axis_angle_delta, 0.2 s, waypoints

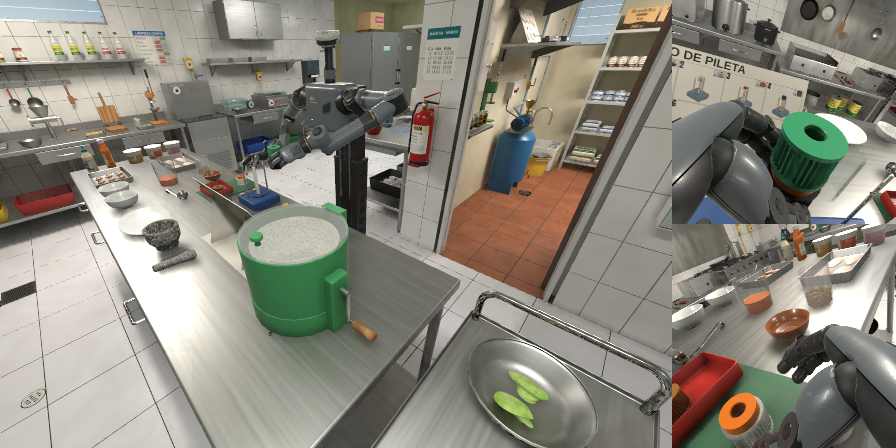R 457 -329 84, 77 22 -59, 26 -96 -1, 68, tips 17 5 124, 27 89 125, 6 89 124, -13 40 66. L 585 200 274, 15 -80 -58, -98 -18 0, 49, tips 16 -13 123, 26 -79 125, 6 -78 125, -14 -43 56. Base. Camera 1233 1224 656, -60 -61 -51, -70 71 -3

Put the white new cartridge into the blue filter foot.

right position: -0.2 0.0 -0.1; rotation: -0.02 -0.98 -0.19 1.3; gripper: 6.8; thumb: 0.0 0.0 0.0; index: 0.0 0.0 0.0; middle: 0.0 0.0 0.0; ring: 0.0 0.0 0.0
left position: 0.0 0.0 0.0; gripper: 3.4; thumb: 0.3 -2.1 -0.3; index: 0.0 1.1 -0.2; middle: -0.1 1.0 -0.2; ring: 0.0 0.0 0.0
